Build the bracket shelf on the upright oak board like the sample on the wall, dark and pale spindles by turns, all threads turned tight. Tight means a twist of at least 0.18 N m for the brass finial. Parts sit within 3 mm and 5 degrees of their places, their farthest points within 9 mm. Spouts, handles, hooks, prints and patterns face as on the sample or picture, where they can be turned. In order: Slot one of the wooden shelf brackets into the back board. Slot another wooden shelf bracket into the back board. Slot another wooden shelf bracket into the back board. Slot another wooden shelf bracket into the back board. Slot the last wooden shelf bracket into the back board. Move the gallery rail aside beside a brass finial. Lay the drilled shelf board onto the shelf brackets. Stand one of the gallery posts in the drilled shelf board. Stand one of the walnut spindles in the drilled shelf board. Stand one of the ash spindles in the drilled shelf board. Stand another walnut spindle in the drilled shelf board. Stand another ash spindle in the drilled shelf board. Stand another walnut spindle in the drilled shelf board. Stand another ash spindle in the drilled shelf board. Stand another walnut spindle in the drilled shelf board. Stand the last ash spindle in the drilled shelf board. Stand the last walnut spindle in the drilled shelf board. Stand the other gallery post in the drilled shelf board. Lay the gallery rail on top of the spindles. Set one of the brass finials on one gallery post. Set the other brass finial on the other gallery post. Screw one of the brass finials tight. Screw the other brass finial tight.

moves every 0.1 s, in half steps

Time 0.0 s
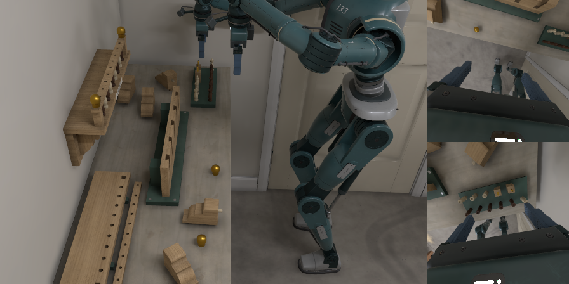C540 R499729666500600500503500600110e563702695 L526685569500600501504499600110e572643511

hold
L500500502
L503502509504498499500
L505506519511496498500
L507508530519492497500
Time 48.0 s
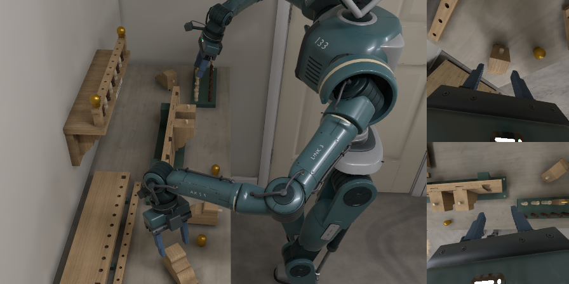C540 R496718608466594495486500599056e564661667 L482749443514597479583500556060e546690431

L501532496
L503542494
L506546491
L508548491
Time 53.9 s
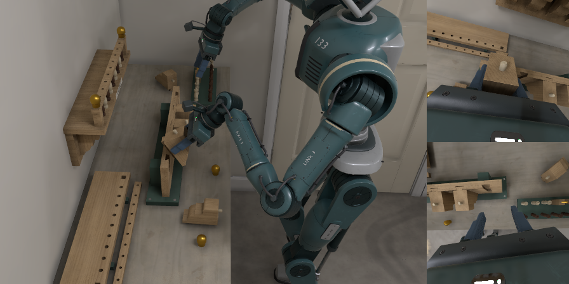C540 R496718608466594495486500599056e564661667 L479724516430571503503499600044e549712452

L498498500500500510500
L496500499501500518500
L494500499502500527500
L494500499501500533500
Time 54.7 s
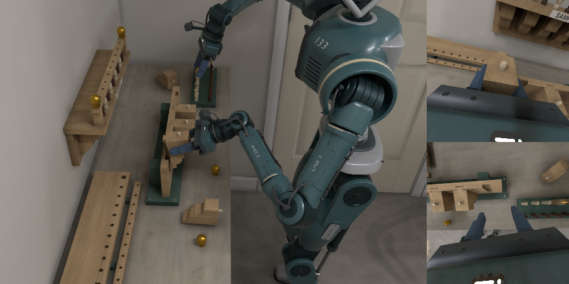C540 R496718608466594495486500599056e564661667 L477725516408539503503499600044e559716447

L500506500500500524500
L500508500499500516500
L502512500
L500518500
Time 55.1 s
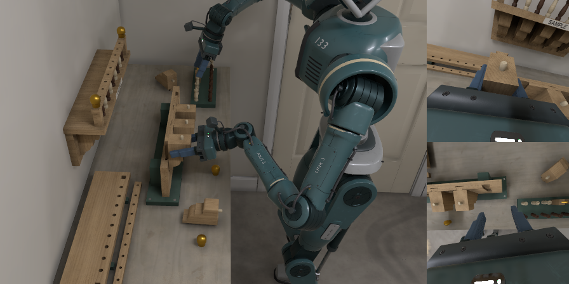C540 R496718608466594495486500599056e564661667 L477727516404526503503499600044e563718447

L500526500
L500536500
L500544500
L500552498
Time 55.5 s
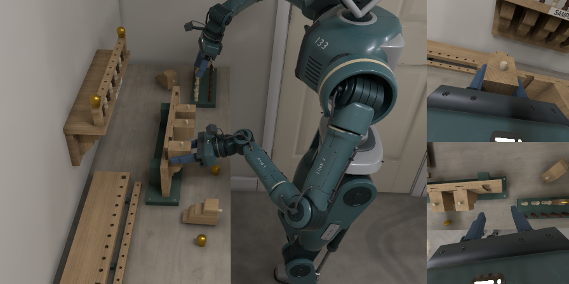C540 R496718608466594495486500599056e564661667 L477734516404526503503499600044e565720448

L500552498e507506505
L500546500
L500534500
L502522500
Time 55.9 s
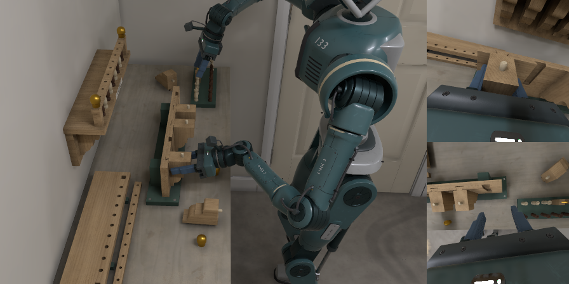C540 R496718608466594495486500599056e564661667 L477744516404526503503499600044e567721449

L502510500
hold
hold
L500504500
L500502500500500500512
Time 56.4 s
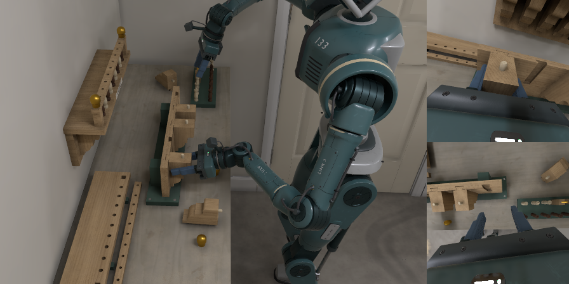C540 R496718608466594495486500599056e564661667 L477744516403525503502499600044e567721450

hold
hold
R500500500
hold
hold
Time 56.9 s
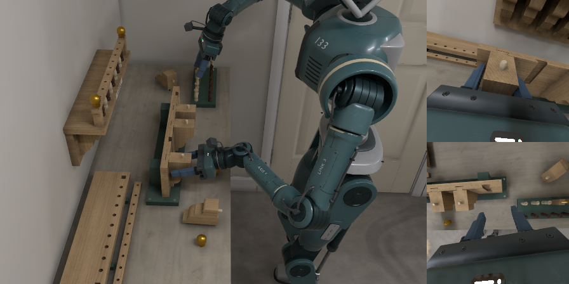C540 R496718608466594495486500599056e564661667 L477744516403525503502499600056e567721450

R497504506504492499504 L518490499
R492508513508486499500 L541480497
R489510520514478500500 L559472498e526498478
R486514526518472501500 L568466495500500498500e526494476
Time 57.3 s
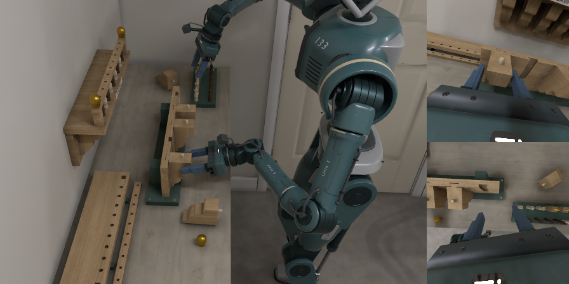C540 R494720611467594498474493596060e564661667 L486740515403526503503499600056e571721447

R485514530520468499500 L555456485498500489500e515486468
R485516530520468499500 L535446473495502479500e498476463
R483516532518468499500 L512440463495504471500e478464460
R483516532519468497500 L499438459495506467500e464456460
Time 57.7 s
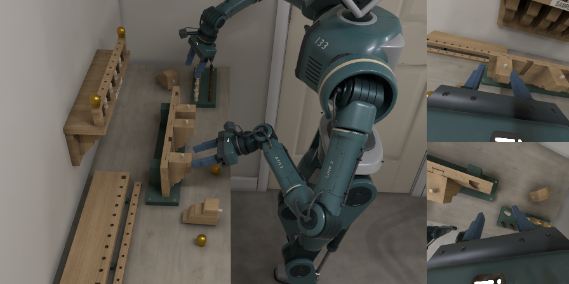C540 R490723618467594503451480585060e563661667 L493728509409542504505501600056e571716439

R485514530521468497500 L493438458496506465500e456452462
R483514530521470497500 L493436458496506465500e453448468
R483514530519470497500 L495436459496506465500
R485516532519468495500 L497438457496508463500
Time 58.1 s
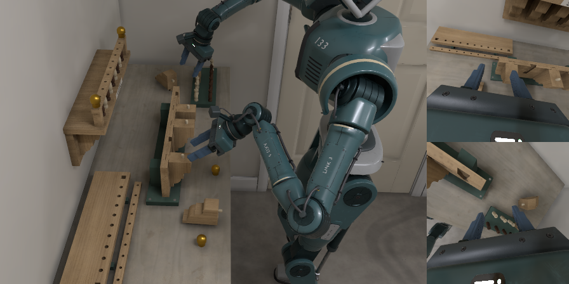C540 R486727625468594510433470568060e562661666 L492714500423564507511503599056e562705431

R485516532521468495500 L497438457496508463500
R483516530521468495500 L499438459496508463500
R483516528519468493500 L498440461498508465500
R485514530519470493500 L498442463499508467500
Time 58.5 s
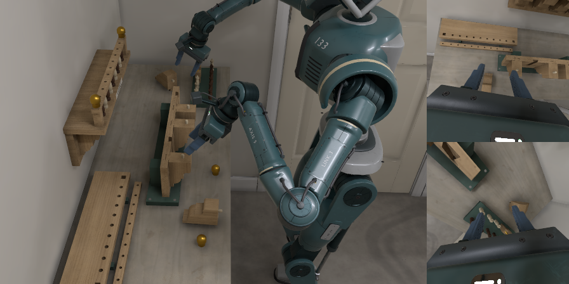C540 R483730631469594516417465544060e560662665 L491700491443581509518501598056e553694428

R485514532519470495500 L501454472498508473500
R483514530519468493500 L501470480499506482500e483464491
R485516530520468491500 L502486490e493474491
R483514530519470493500
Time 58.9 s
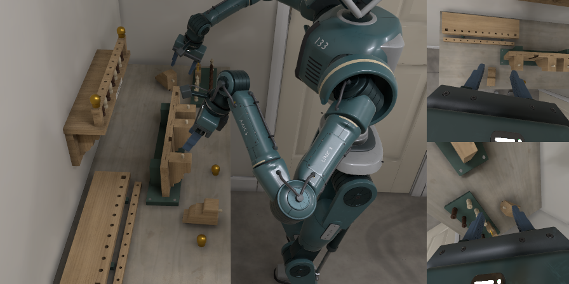C540 R479733638469592522408465518060e558662664 L492694487452587511521499598056e549686426

R485514532518470491500
R485514530518470491500
R483514530520468491500e485494491
R483516530520468489500
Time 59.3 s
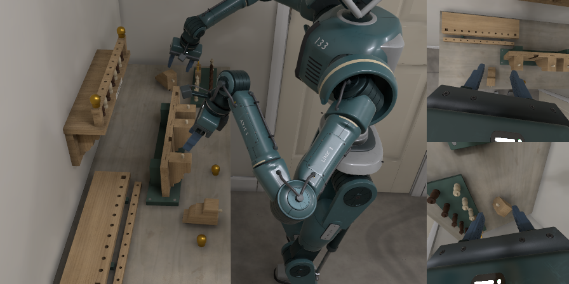C540 R476737644470591528405471491060e556662663 L492695488452587511521499598056e549686426

R483514530518470489500
R485514530518470489500
R485514530518470489500
R483514530518470489500
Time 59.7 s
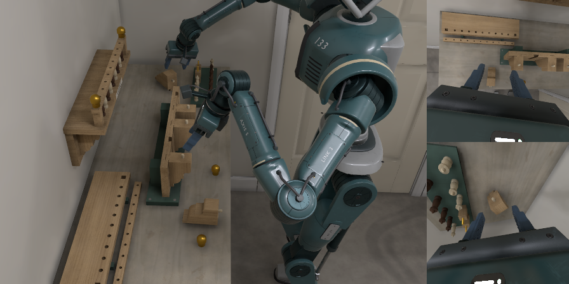C540 R472740651470590533407482467060e553662661 L492695488452587511521499598056e549686426

R483514530518470487500
R485516530518472487500
R485522530518472487500
R483528530516474488500
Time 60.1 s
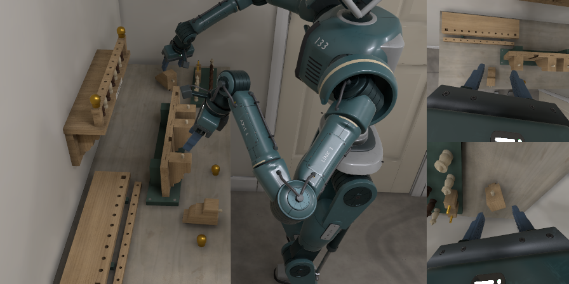C540 R469743656471588538415495448060e550664658 L492695488452587511521499598056e549686426

R488534522511484494500
R492534513505494497500
R497522508
R498508502
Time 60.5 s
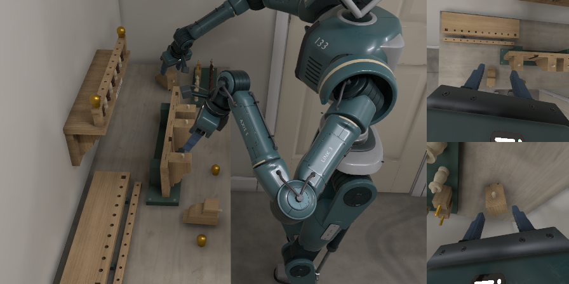C540 R467750660472587541419501442060e547667655 L492695488452587511521499598056e549686426

hold
hold
R497514504
R495530507
R492542513
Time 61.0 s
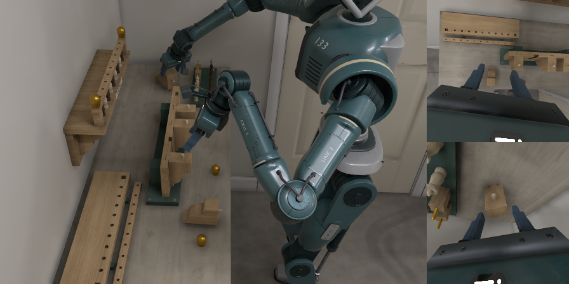C540 R466753661472587541419501442060e546669654 L492695488452587511521499598056e549686426

R489542516500498502500
R489542518
R487540518
R487534516
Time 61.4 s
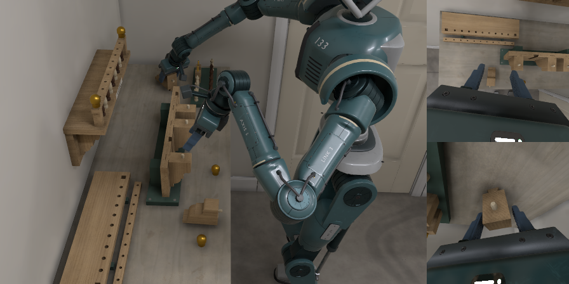C540 R464762665471587540419500441060e544675650 L492695488452587511521499598056e549686426

R490526513
R495514505
R500504502
R500500500
R500500500500500500460
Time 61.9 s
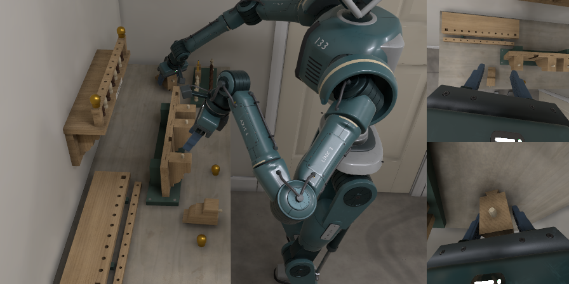C540 R462766666471587540419500441060e542678648 L492695488452587511521499598056e549686426

R500500500500500500460
R500500500500500500460
R500500500500500500460
R500500500500500500460
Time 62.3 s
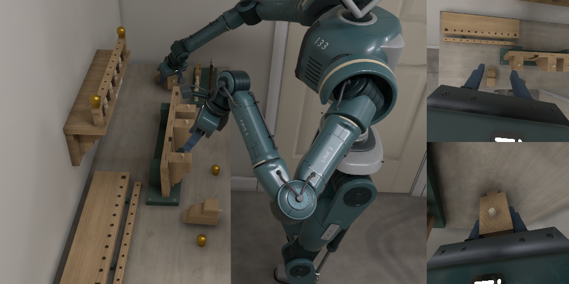C540 R462766666471587540419500441044e542678648 L492695488452587511521499598056e549686426

R500500500500500500490
R500500500500500500490
R500500500500500500490
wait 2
R500478498500502500500e503482509
R503454494497504504500e510464524
R507436485492512509500 L500500500
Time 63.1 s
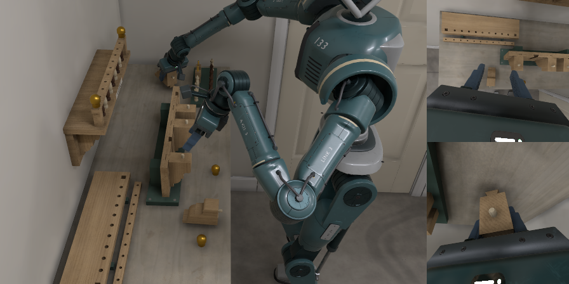C540 R463759665470587540418497443044e543674650 L492695488452587511521499598056e549686426

R512436474487522516500
R514444466485526520500
R514456464483526519500
R514464464483526519500
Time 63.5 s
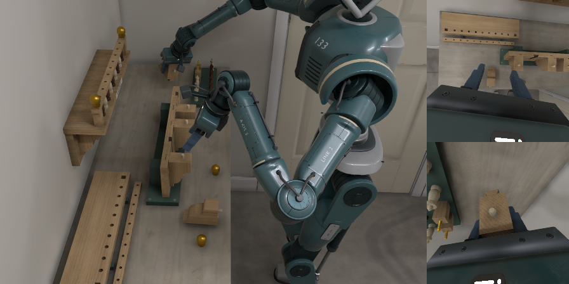C540 R466748658465587536410480461044e550668657 L492695488452587511521499598056e549686426

R514464466483528519500
R514468466481526517500
R514470466483524515500
R510478473486520512500
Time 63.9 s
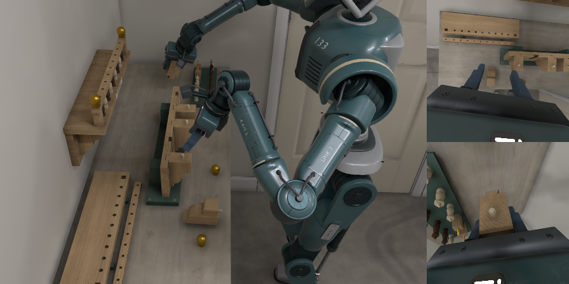C540 R469742652461586532408466480044e554666661 L492695488452587511521499598056e549686426

R507484483490514509500
R503492492495506505500
hold
hold
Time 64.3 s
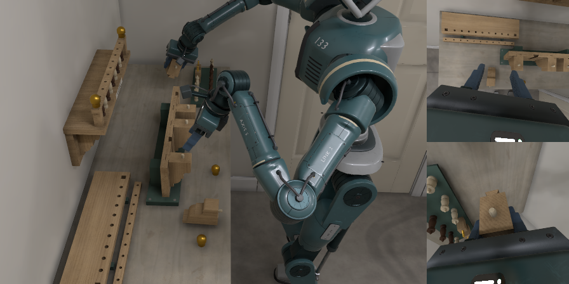C540 R470740649459586530409461487044e556665662 L492695488452587511521499598056e549686426

R503494492495506503500
R507486483491512507500
R510478473486518512500
R513474468483524515500
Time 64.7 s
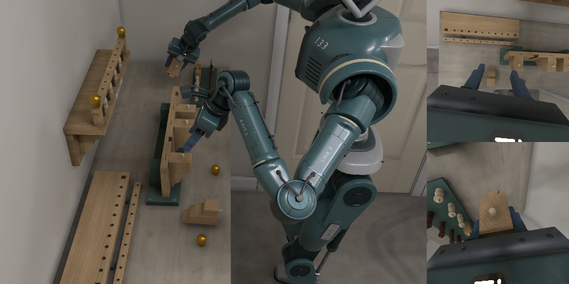C540 R471737645457586528411455500044e557665663 L492695488452587511521499598056e549686426

R516474464481526515500e513494508
R516474464479526515500e513492508
R516474466477526516500e515496509
R514476464477526516500e515498509
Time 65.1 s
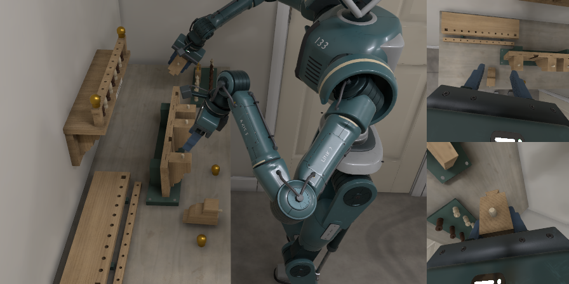C540 R475731637452584524419447525044e561664665 L492695488452587511521499598056e549686426

R514478464477526515500
R514478464477526515500
R516480464477526515500
R516480464477526515500
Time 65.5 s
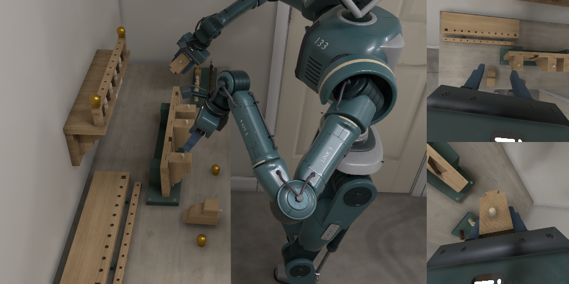C540 R478727630447583519432445549044e563664666 L492695488452587511521499598056e549686426

R514482464475526514500
R514482464475524514500
R516486464476524512500
R516486464474524512500
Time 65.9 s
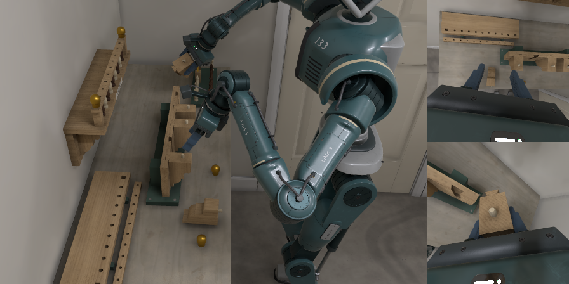C540 R481724622442580515449451570044e565665667 L492695488452587511521499598056e549686426

R514486464474524512500
R514488464474524512500
R514490464474524512500
R516490464474524512500
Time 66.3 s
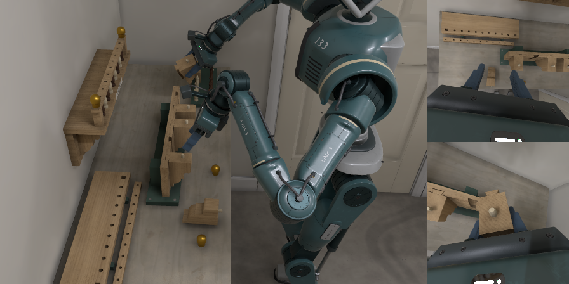C540 R485721614438577510467463587044e565667667 L492695488452587511521499598056e549686426

R516494464472524510500
R516496462472524510500
R514496462472522510500
R514496464472522510500e495508495
